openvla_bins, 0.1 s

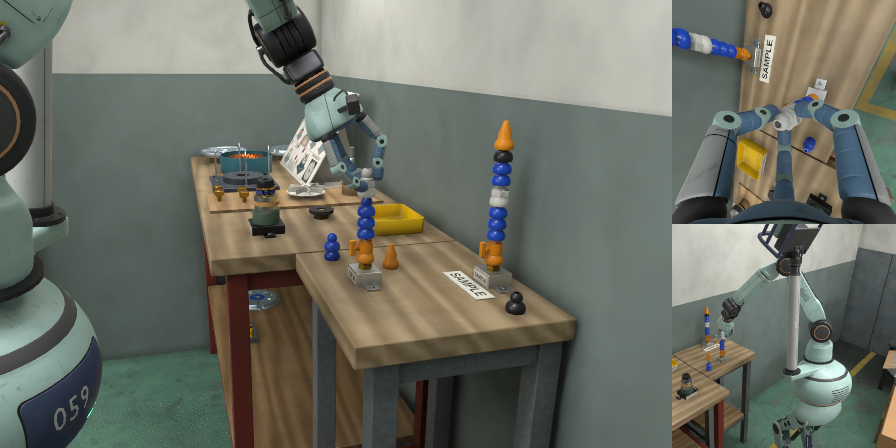R 50 -74 915, 51 84 20, -86 47 21, 22, tips 0 -16 146, 19 11 146, -16 10 146. Base. Camera 1162, 1 -96 -28

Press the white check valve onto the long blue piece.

128 131 128 128 128 128 13 128 127 128 128 128 128 128 129 128 128 128 128
